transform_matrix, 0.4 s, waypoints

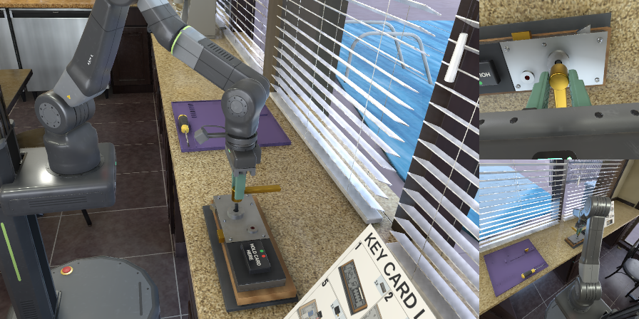R 469 -380 995, -1 0 -100, 3 100 0, 25. Base. Camera 261 -1140 1544, 23 83 -51, 97 -24 5
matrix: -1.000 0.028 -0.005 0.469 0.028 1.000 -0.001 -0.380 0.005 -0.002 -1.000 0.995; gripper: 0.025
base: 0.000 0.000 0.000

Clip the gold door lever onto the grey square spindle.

matrix: -1.000 0.016 -0.006 0.469 0.016 1.000 0.000 -0.383 0.006 0.000 -1.000 0.991; gripper: 0.000
